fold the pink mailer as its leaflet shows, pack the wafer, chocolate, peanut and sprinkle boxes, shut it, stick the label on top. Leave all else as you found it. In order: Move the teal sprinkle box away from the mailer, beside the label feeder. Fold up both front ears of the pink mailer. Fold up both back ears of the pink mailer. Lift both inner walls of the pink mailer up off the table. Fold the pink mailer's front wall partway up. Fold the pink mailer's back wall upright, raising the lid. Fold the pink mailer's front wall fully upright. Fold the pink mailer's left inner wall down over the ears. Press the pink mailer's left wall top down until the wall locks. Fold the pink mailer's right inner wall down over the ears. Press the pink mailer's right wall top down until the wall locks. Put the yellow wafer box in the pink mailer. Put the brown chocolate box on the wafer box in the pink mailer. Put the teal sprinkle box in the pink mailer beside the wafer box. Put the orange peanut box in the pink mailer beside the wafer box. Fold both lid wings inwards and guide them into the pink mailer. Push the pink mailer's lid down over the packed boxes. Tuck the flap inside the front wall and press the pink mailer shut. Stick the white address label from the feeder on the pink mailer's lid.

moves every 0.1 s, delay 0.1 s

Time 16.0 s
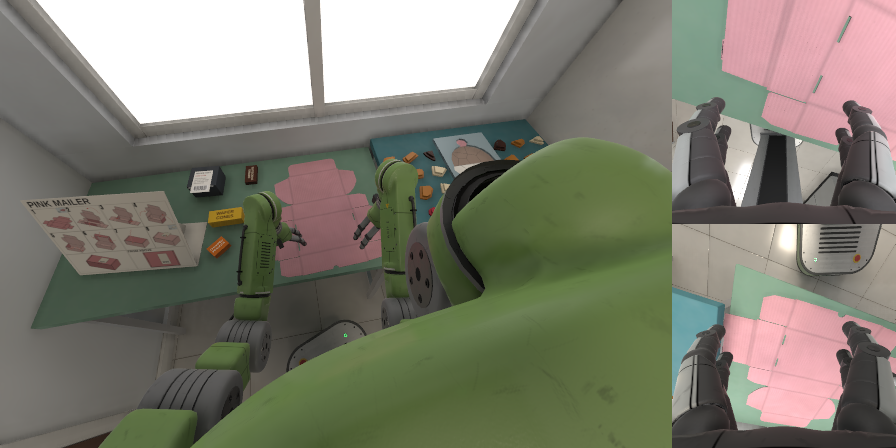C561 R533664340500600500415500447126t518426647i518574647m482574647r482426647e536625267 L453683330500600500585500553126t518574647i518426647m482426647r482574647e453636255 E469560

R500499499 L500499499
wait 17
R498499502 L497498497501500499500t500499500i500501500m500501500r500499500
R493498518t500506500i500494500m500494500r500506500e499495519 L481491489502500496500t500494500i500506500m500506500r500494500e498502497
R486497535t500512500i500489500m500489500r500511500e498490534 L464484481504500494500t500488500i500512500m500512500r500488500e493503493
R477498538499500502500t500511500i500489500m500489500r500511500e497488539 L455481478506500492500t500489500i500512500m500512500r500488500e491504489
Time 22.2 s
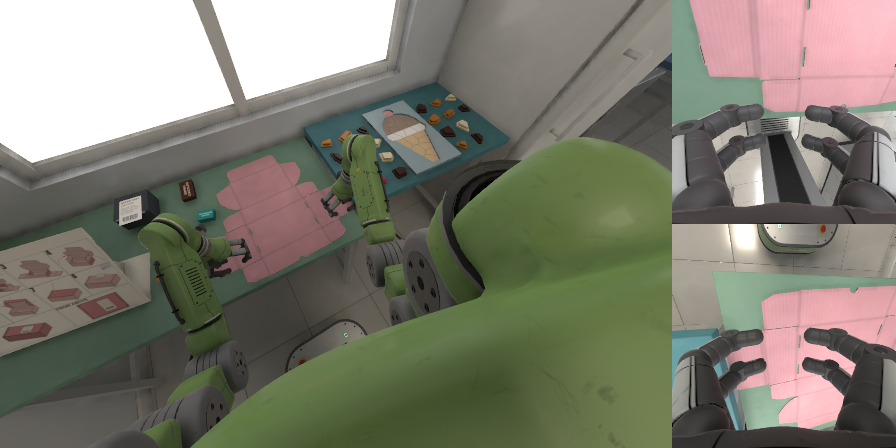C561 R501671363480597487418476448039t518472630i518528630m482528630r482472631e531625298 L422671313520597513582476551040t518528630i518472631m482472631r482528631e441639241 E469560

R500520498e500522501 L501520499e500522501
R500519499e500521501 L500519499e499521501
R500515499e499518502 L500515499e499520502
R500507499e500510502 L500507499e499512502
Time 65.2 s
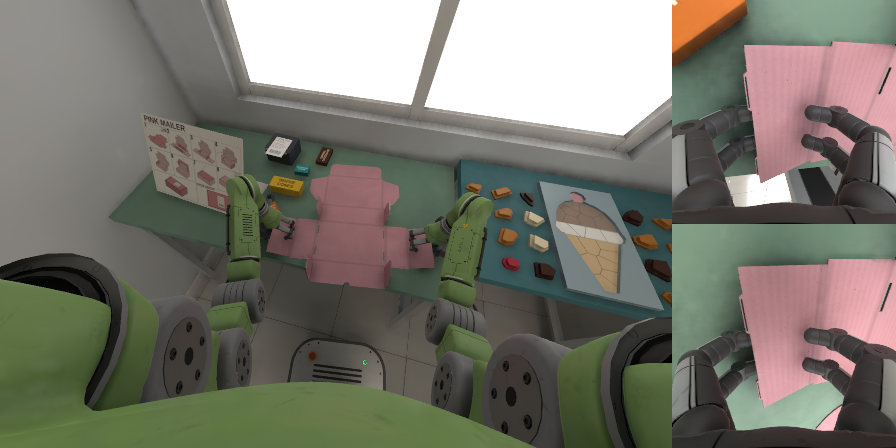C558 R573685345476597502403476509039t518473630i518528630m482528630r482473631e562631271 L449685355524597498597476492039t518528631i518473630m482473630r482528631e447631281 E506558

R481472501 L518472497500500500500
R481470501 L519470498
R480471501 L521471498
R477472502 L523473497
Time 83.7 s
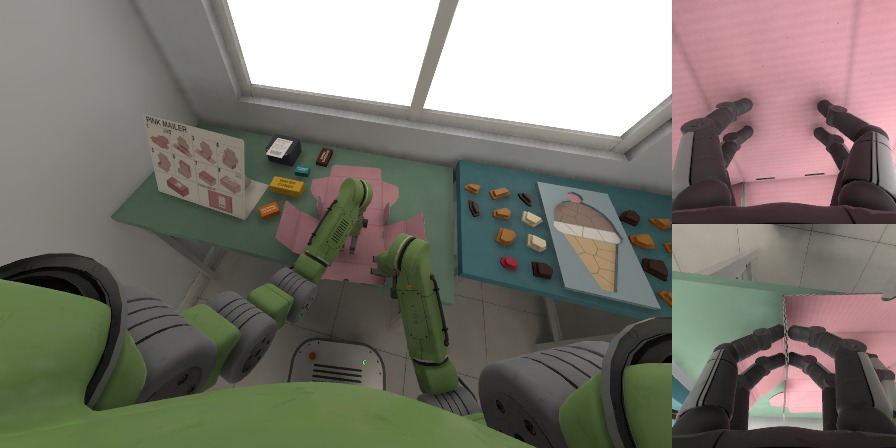C558 R540672321502597526400500508000t519495642i518511638m482509642r482495640e553636234 L511684354500600500525500597072t519545647i518457646m482454647r482546646e474632288 E506558

Lm500505500
R500503506499501500500 Li500505501
R500502508495501501500 Lr500491500
R500500511491501501500 Lm500506500r500490500
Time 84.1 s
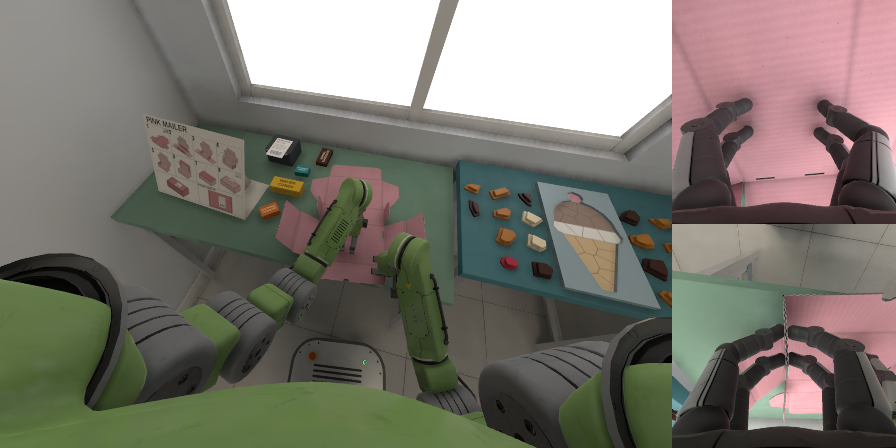C558 R540673321502597524400500508000t519495643i518511638m482509642r482495640e553636235 L511684354500600500525500597072t519545647i518457646m482454646r482546647e473632288 E506558

R501500513488501501500
R501500514487501502500 Li500504501
R500501513488501502500 Lr500490500
R500502513488501501500
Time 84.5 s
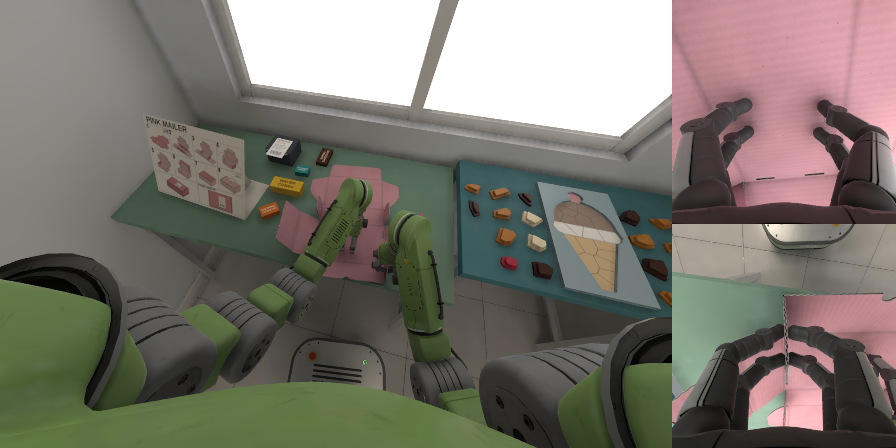C558 R540671324500600507400499508000t519496643i518511638m482509642r482495640e551633246 L511684354500600500525500597072t519545647i518457646m482455646r482545646e474632288 E506558

R501502513487501501500 Li500504501
R501502513487502501500e498481529 Lm500506501e497505495
R500503512488502501500e499478527 Lr500490501e497506495
R500504511488501502500r500510495e499478527 Le497506495
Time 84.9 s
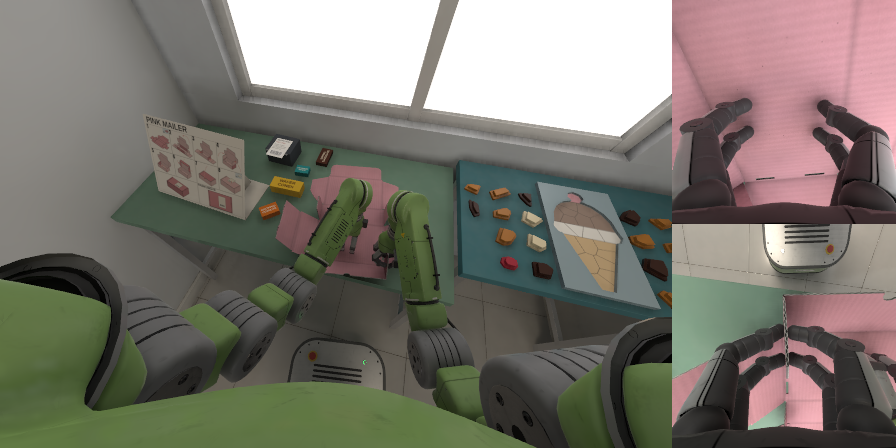C558 R540671327499599489400500509000t519495643i518511638m482509642r482496640e549626259 L511684354500600500525500597072t519545647i518456646m482455646r482544646e474632288 E506558

R501504511488501502500r500510494e499479528 Li500504502e497505496
R501504511488501501500r500511494e499480529 Lm500507501e497504496
R500505511488501501500e499480530 Le497504496
R500505510489501501500e500483529 Li500504501
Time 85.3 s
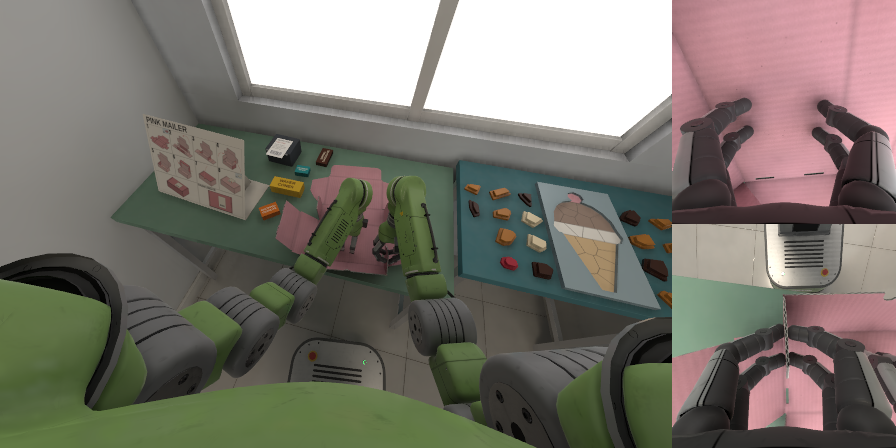C558 R540671330497596471400500508000t519496643i518511638m482509642r482496640e549616271 L511684354500600500525500597073t519545647i518456647m482454647r482544647e474633288 E506558

R500504506493501500500e500490517 Lm500508500e497503494
R500503503497501500500 Lr500492500
R499503501 Lm500509500
hold
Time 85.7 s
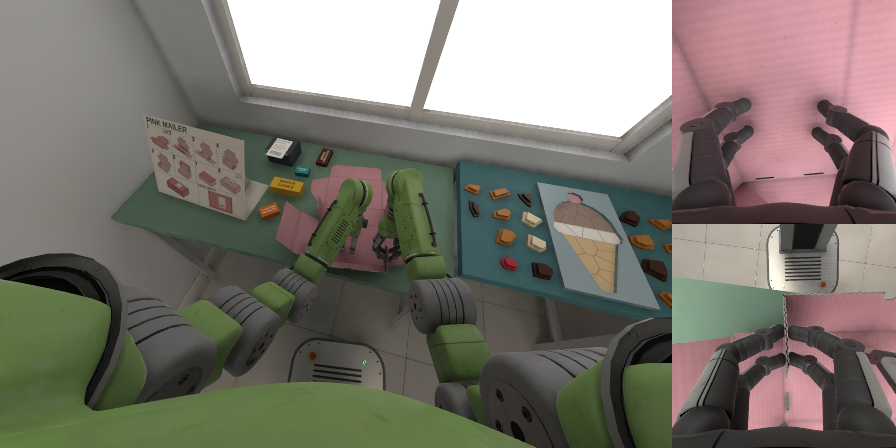C558 R541672332496593462400499508000t519496643i518511639m482509642r482496640e549611279 L512684353500600500525500597073t519545647i518455647m482455647r482543647e474633288 E506558

hold
hold
Lm500509500r500493500
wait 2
Rm500506499r500490502 Lr500493501
Rr500491502
Rm500506498r500491501
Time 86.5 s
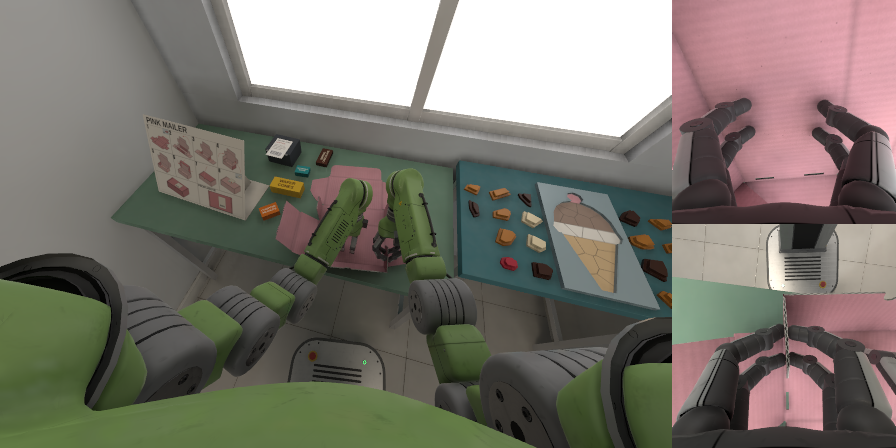C558 R541672332496593463400499508000t519496643i518511639m482510642r482495640e548611279 L511684353500600500525500597073t519545647i518456646m482457646r482544646e474633288 E506558

Ri500496498m500506498r500490501 Lm500506500
Rt500507497m500506498r500490501 Lr500494501
Rt500508497i500494498m500507498r500489502
Rm500510501r500489502 Lm500504501
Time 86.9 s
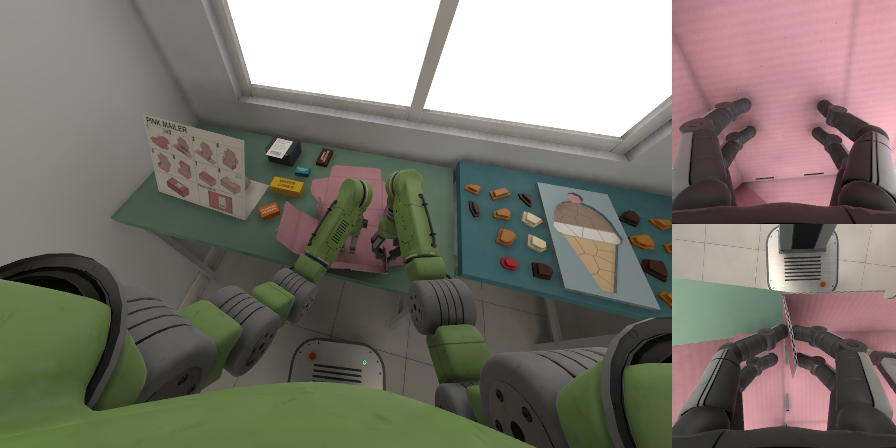C558 R540672331496593462400500509000t519499642i518514639m482519640r482483642e549611279 L512684353500600500525500597073t519545647i518455646m482458646r482543646e474633288 E506558

hold
Lm500503501
Lm500502501r500495501
hold
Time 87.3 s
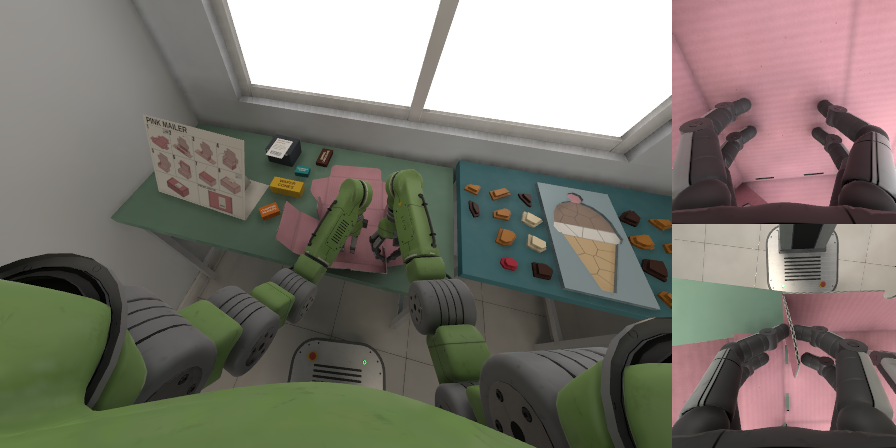C558 R540672331496593463400500509000t519500642i518515640m482529641r482472644e549611279 L512684353500600500525500597073t519545647i518455646m482458647r482543647e474633288 E506558

Lm500501501
R500501503501501500500
R502501510505501499500 Lr500496501
R504501517510500499500e501506496 Lm500500501
R505502520512500499500
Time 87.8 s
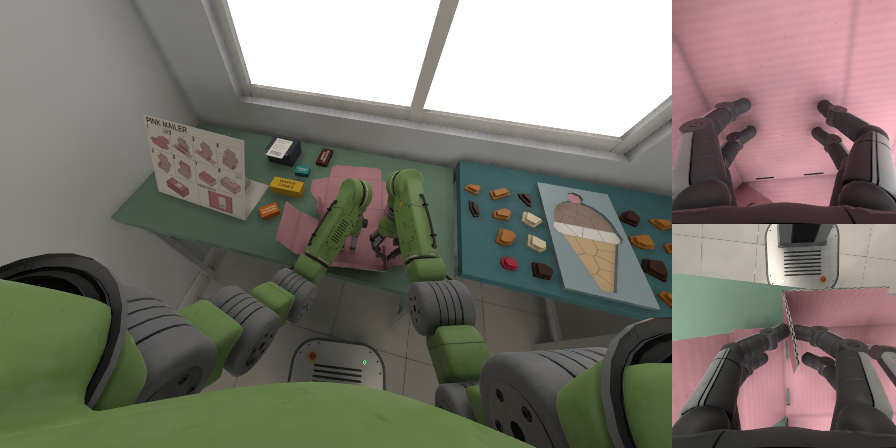C558 R541672334497594467400500509000t519500642i518515640m482529641r482472644e549612278 L512684353500600500525500597073t519545647i518455646m482458647r482543647e474633288 E506558

R505504520512500498500 Lm500499501r500497501
R505505518510500498500
R504506514508500499500 Li500505502m500498501
R502507510506500500500
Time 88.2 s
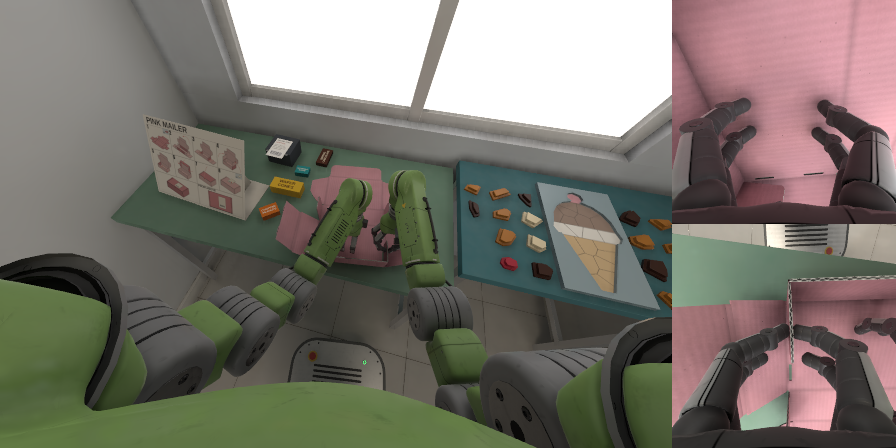C558 R543674342498598482400500509000t519500642i518515640m482529641r482472644e549616277 L512684353501600500525500597073t519545647i518455646m482458647r482543647e474633288 E506558

R501508507 Lm500497500r500498501
Li500506501
R500504501
Lm500497500r500499501
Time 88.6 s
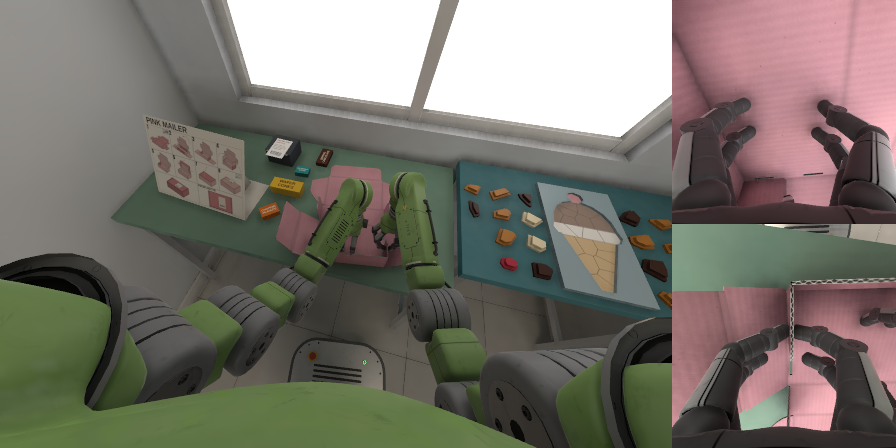C558 R543676344498599486400499509000t519501642i518515640m482529641r482472644e549619276 L512684353500600500525500597074t519545647i518455647m482457647r482543647e474633288 E506558

Lm500496500
Lr500500501
hold
Li500507501m500496501
Lr500500501
hold
Lr500501501
hold
Rt500491504i500508499m500495503r500499503
Rt500484503i500506498
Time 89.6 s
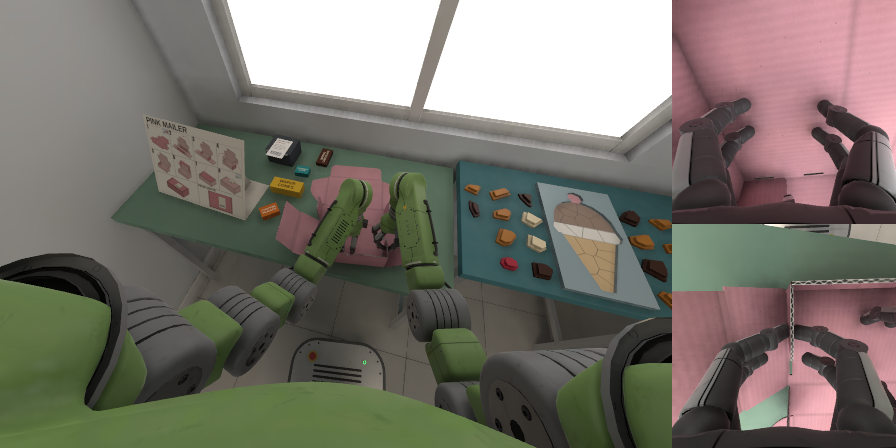C558 R543676344498599486400499509000t519501642i518515640m482529641r482472644e549619276 L512684353500600500525500597073t519545647i518455646m482456647r482543647e474633288 E506558

Rt500486501i500506498m500497503r500499502 Lr500502501
Rt500485501i500513503m500502503 Li500507501
Rt500482502i500507503m500504503
Ri500502503
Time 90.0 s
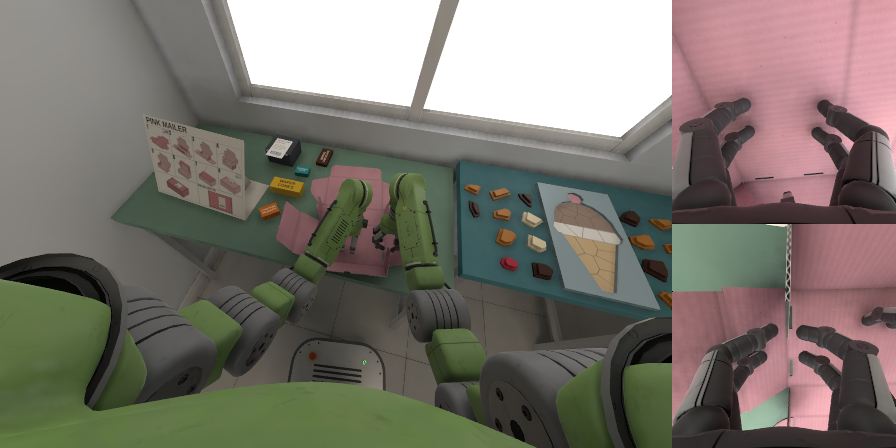C558 R543676343498599486400499509022t519485644i518523639m482526645r482471646e549619276 L512684353500600500525500597074t519545647i518455646m482456647r482543647e474633287 E506558

Ri500498503m500502501 Li500508501m500496500r500503501
hold
Rt499500500i500500503
Ri500502503
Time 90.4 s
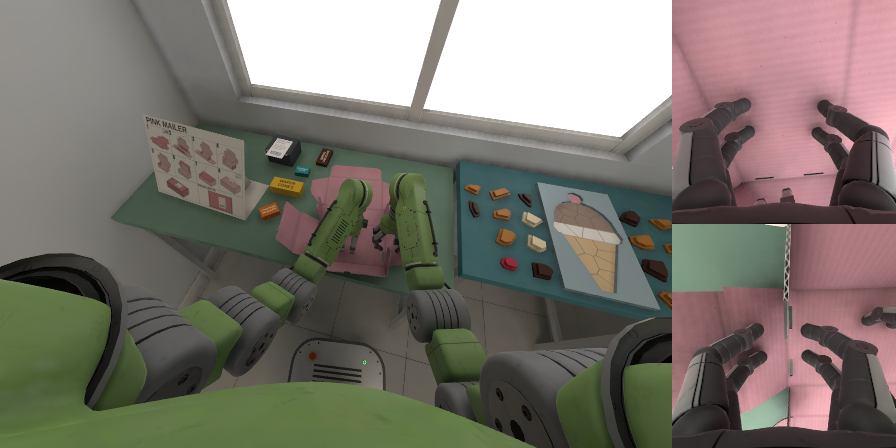C558 R543676344498599486400499509040t519470646i518526644m482529647r482471646e549619276 L512684353500600500525500597073t519545647i518455646m482456646r482543646e474633288 E506558

Ri500503503 Lr500503501
Lr500504501
hold
R500500504 Lm500495501
R500496518503500499500
R500492532505500498500 Lr500504501
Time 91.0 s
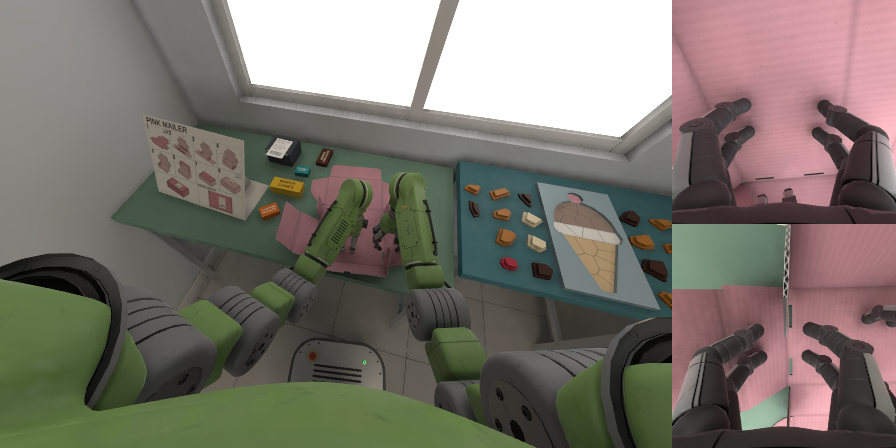C558 R543676345498599487400499509043t518471646i518529647m482529647r482471646e549619277 L512684353500600500525500597073t519545647i518456646m482456646r482544646e474633288 E506558

R501493538505500499500
R502495540504500499500
R504497539503500499500 Lr500505501
R505499539503500500500
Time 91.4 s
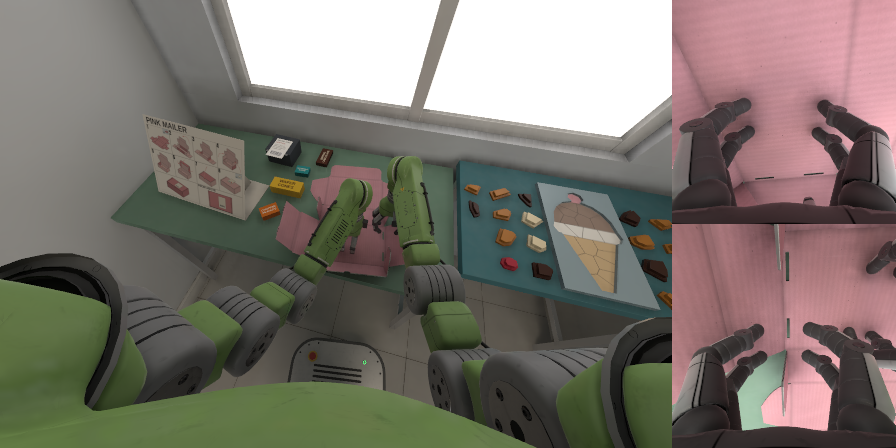C558 R544673362500600493400501509043t518471646i518529647m482529647r482471646e548616288 L512684353500600500525500597073t519545647i518455646m482456647r482543646e474633287 E506558

R505500538
R505500535503500500500
R503500522 Lr500506501
R501501508 Li500509501
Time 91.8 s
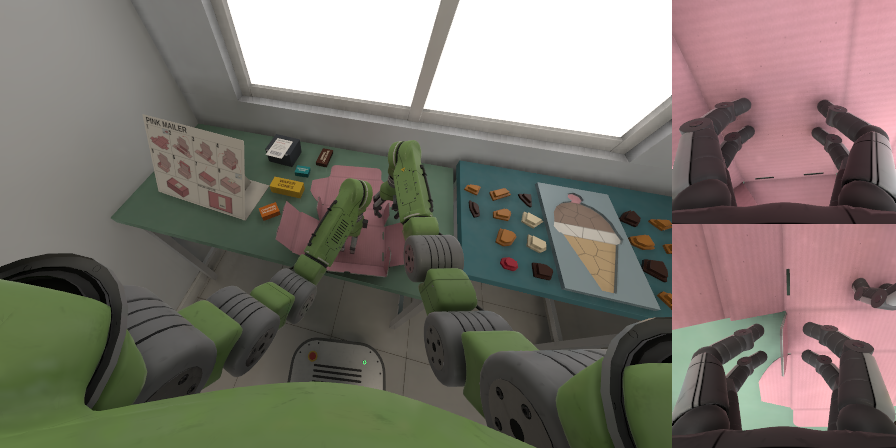C558 R546673377500600496400501509043t518471646i518529647m482529647r482471646e549610302 L512684353501600500525500597073t519545647i518455646m482456647r482543646e474633287 E506558

hold
hold
Lr500507501
hold
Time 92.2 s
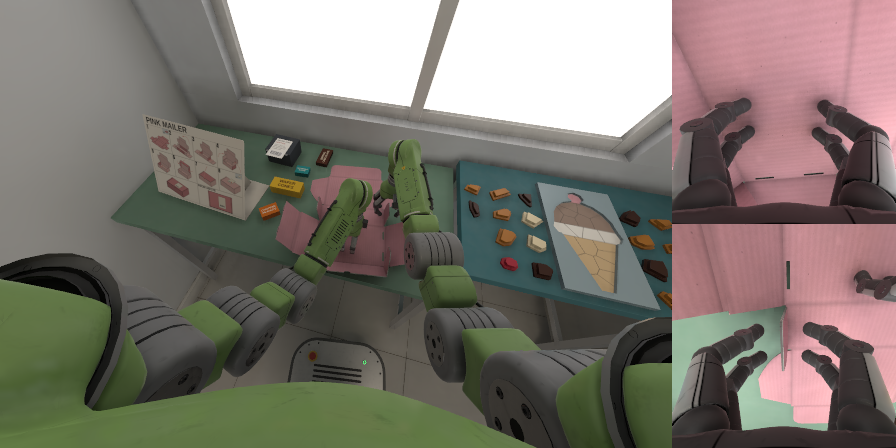C558 R546673378500600497400500509043t518471646i518529647m482529647r482471646e549609303 L512684353500600500525500597073t519545647i518455647m482456647r482543646e474633287 E506558

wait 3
Lr500508501
hold
Lm500494500
hold
Rt500513502i500493502m500493502r500507502
Rt500520497i500485496m500485496r500515496
Rt500521495i500485496m500485496r500515496 Lm500496500r500508501
Rt500522492i500485495m500485495r500515495
